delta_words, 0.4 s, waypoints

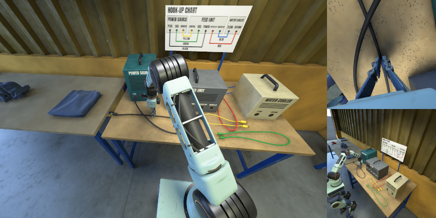R -74 642 552, 0 100 -1, 12 1 99, 9. Base. Camera 662, 0 72 69, 100 0 0

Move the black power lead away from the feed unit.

R right 32 up 29 near 6 cw 1 close 9
